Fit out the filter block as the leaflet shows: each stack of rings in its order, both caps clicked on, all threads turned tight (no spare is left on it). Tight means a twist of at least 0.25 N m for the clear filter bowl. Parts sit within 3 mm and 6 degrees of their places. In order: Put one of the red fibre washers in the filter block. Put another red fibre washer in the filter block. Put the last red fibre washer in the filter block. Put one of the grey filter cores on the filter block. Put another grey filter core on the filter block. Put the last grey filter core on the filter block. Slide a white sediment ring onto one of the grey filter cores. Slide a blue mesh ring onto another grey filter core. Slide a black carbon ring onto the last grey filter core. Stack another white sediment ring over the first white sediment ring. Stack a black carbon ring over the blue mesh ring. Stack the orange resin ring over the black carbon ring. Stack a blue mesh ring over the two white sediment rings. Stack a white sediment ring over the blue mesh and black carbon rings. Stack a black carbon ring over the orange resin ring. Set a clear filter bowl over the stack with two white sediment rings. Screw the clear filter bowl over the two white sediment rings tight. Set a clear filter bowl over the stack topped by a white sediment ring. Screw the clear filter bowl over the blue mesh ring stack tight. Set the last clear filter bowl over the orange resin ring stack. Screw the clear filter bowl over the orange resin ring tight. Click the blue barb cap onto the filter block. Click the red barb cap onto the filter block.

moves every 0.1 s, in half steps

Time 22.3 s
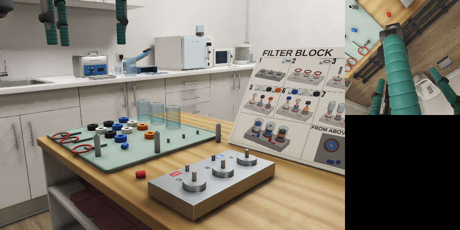C514 R462500387499600500567501426128e419392406

hold
B500495500
B500484500
B500469500
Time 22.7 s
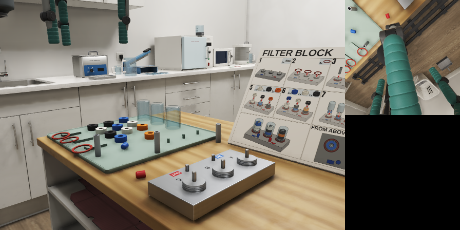C514 R465500385500600500567500426128e421392404

B500455500
B500446500
B500444500
B500447500
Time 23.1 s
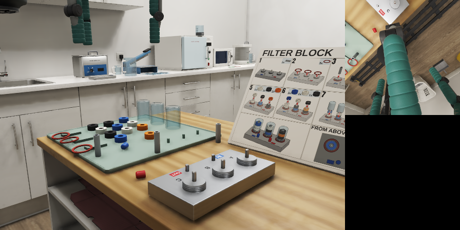C514 R481500366499600500567501426128e435392388

B500454500
B500465500
B500480500
hold
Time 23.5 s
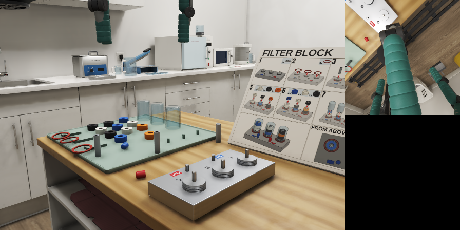C514 R490500356499600501567501426128e446392376

hold
hold
hold
hold
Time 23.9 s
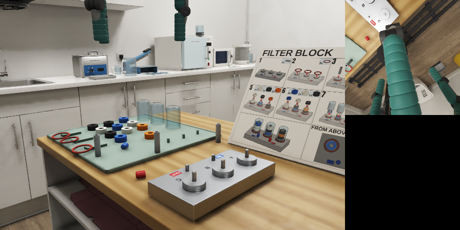C514 R489500357499600500567501426128e446392376

hold
hold
hold
hold
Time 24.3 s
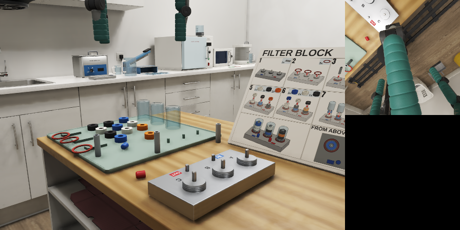C514 R489500357499600500567501426128e446392376

hold
R500502500
R500510500e500510500
R500522500e500522500
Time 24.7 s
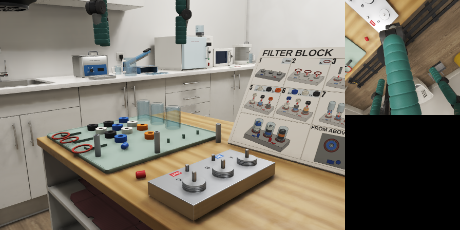C514 R489502357499600500567501426128e446393376

R500532500e498534500
R500542500e500540500
R500550500e504544498
R500552500e506544497
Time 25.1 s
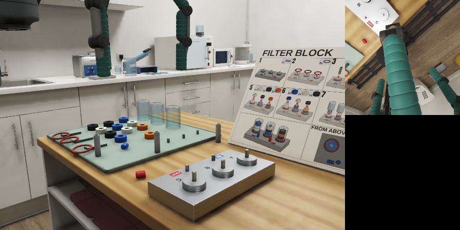C514 R489512357499600500567501426128e447401376

R500546500e502542500
R500542500e500540502
R500540500e500540500
R500538500e498540500
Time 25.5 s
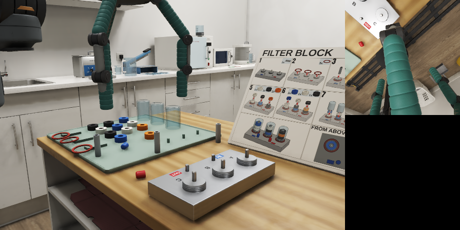C514 R489521357499600500567501426128e447410376

R500538500e498540500
R500540500e500540500
R500542500e500540500
R500540500e500540500
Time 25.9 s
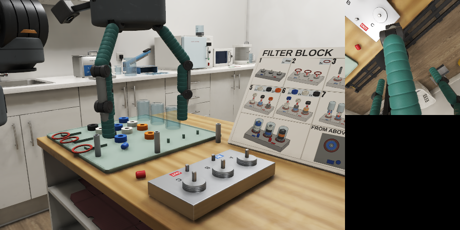C514 R489530357499600500567501426128e447419376

R500538500e498540500
R500538500e498540500
R500540500e500540500
R500540500e500540500
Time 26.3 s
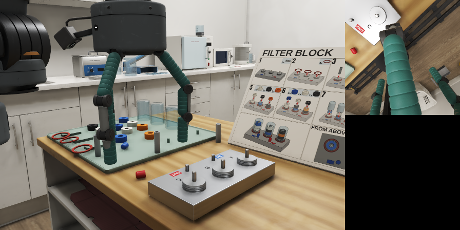C514 R489539357499600500567501426128e447428376

R500538500e498540502
R500532500e494540503
R500520500e492532503
R500508500
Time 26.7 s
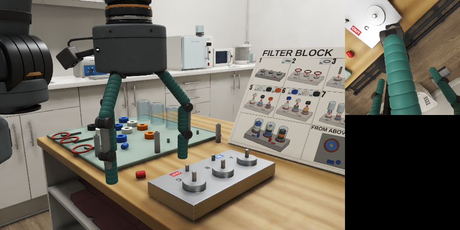C514 R489544357499600500567501426128e446436376

hold
hold
hold
hold
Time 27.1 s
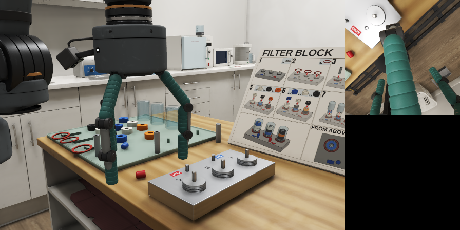C514 R489544357499600500567501426128e446436376

R484502525
R466502553502500500460
R452502574502500498460
R449502581502500498460
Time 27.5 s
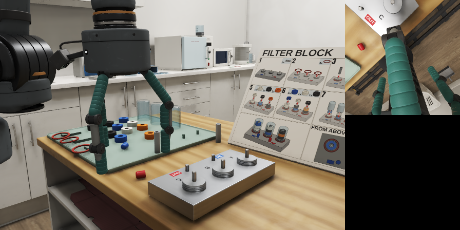C514 R481545369501600501567500426117e439435382

R458504568502500500460
R472502547502500502460
R479502536502500502460e483502532
R479502536e488502553
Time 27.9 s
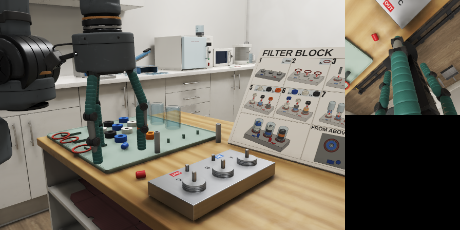C514 R475545380501600502567501426082e430435390

R475502540e490500565
R468502549502500500500e484500574
R461502558e475500578
R455502566e464500573
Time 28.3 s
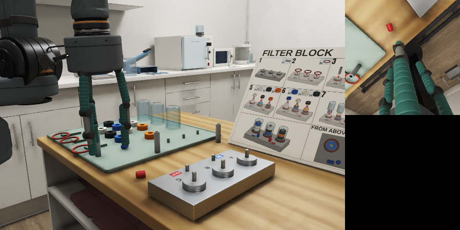C514 R468546391502600504567502426064e426435406

R451502579500500500500e452500570
R445504587502500500500e439500565
R440504591e432500554
R440502593502500500500e427500540
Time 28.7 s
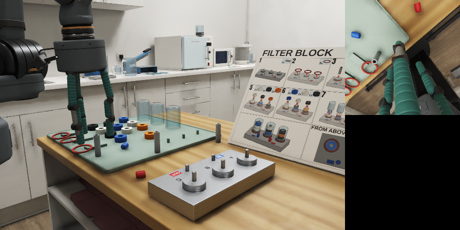C514 R454546413503600505567502425064e408435422

R442504593e428498528
R442508593502498500500
R444518591504498500500
R453528580
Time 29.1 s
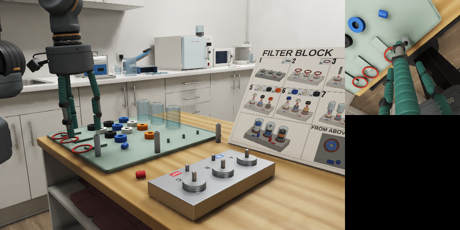C514 R443549430503600506567502426064e398435424

R467542555504500500500
R482548530
R495530510
hold
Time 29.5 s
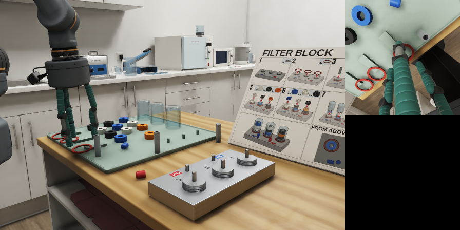C514 R440557435504600507567503426064e402436426

hold
hold
R504510496502500500500
R509518493502500498500
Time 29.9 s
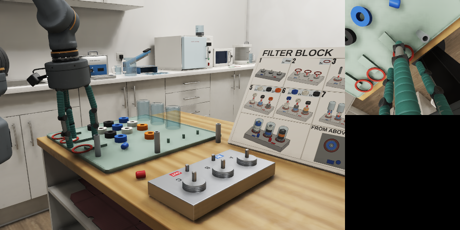C514 R440558435504600508567503426064e403437426

R508520495e514512497
R502520498
R498520500
R502520502
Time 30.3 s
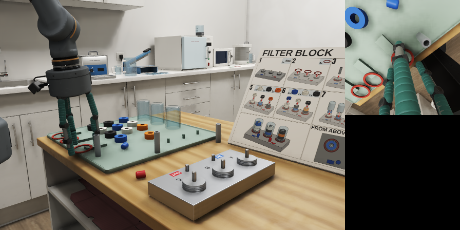C514 R441562435504600508567503426064e406439425

R502512502
hold
hold
R500500500500500500483
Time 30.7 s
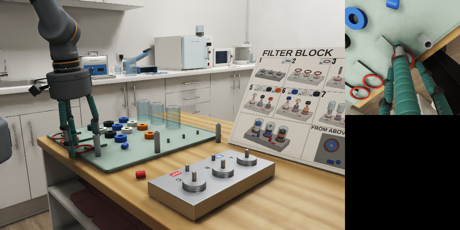C514 R441563435505600508567503426064e408439426

hold
hold
hold
hold
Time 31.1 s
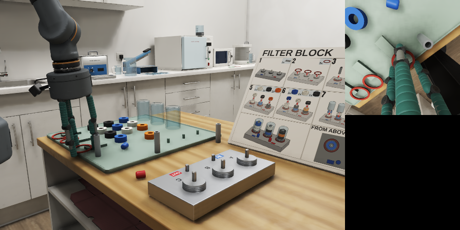C514 R441563435505600508567503426052e408439426

hold
hold
hold
R500472498e465496493
R504444496e441490487
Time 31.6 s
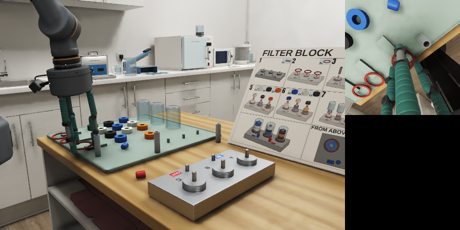C514 R442557434505600508567503426051e401438424

R525432486498504500500e461490491
R554436479498506502500
R580454473498506504500
R593472466498506502500
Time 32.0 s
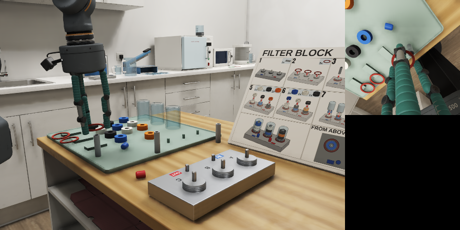C514 R454547430503600507564503423051e403438424

R597486464498508500500
R599494463498508500500
R599498463498506500500
R599498463498506500500
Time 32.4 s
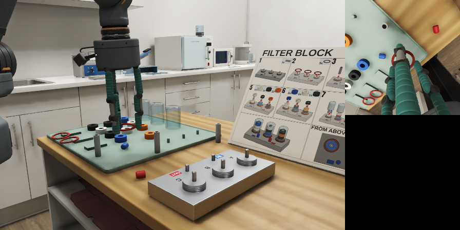C514 R476546422502600505560503420051e422441423

R597498466498508498500
R597498466498508498500
R597498464498506498500
R597500464500506500500
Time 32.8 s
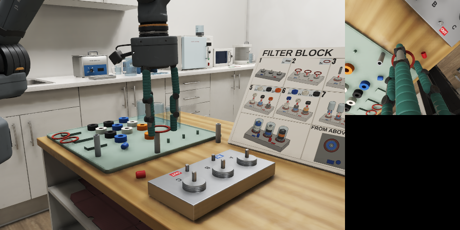C514 R497545414501600503555502417051e441446419

R597500464500506500500
R599498465498506498500
R597498466498508498500
R597498466498508498500e580544475
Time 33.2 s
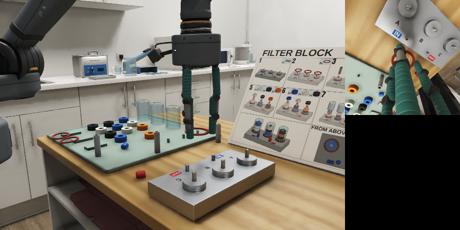C514 R519545406500600501550501414051e460454414

R599500465500506498500
R595502466500506498500
R586514469500506498500
R572530476500506498500
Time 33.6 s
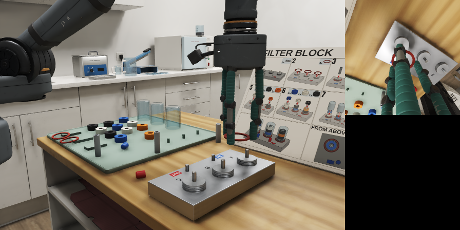C514 R538547399499600500546501411051e479464407

R543540486
R514540497
R500524502
R498506502498500498500
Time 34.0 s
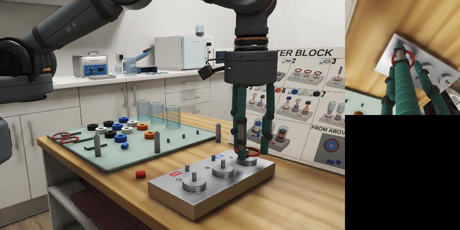C514 R542554398500600500546500411051e484470405

hold
hold
hold
R498504502
R498508502
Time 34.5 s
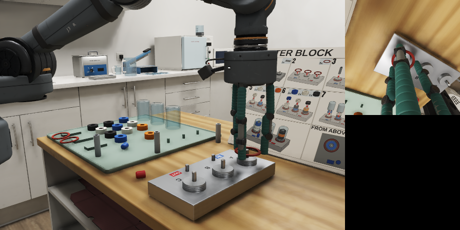C514 R542554398500600500546500411051e484470405

R500508502
R500506500
R498508500
R498508500
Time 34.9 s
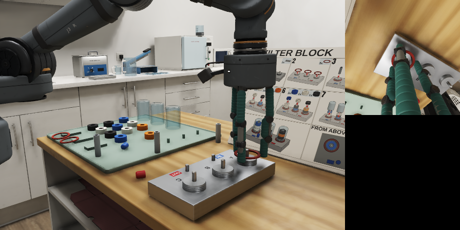C514 R542556398500600500546500411051e484471406

R500508500
R500508500
R500508500
R500508500
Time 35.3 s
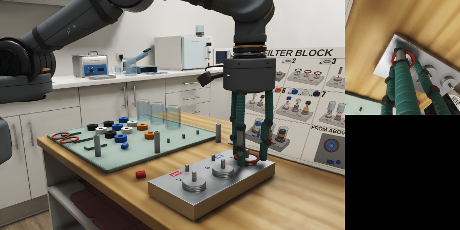C514 R542557398500600500546500411051e484472406

R500508500
R500508500500500500511
hold
hold
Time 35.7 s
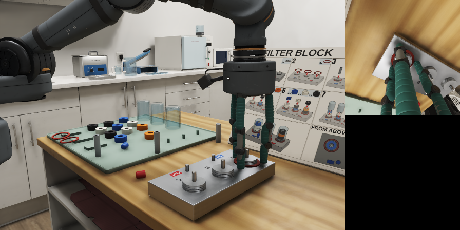C514 R542559398500600500546500411057e484472406

R500502502
R500502502
hold
hold
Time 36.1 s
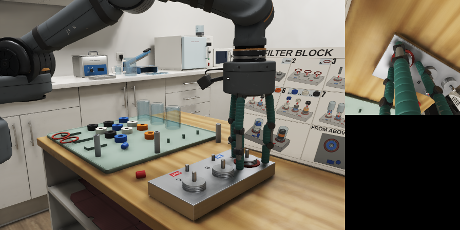C514 R541559398500600500546500411062e484472406

R496474502500502500500
R487446507500504500500
R458444520500506498500
R427460534500506498500
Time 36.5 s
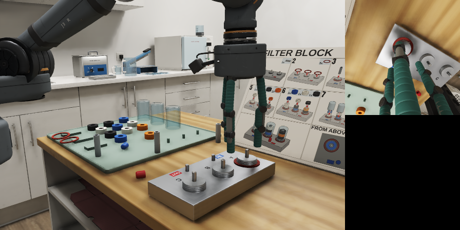C514 R535549401501600500543500410063e479466408

R408476546500506500500e413454542
R404490548500508500500e409462542
R404498546500508500500
R402500547500508500500
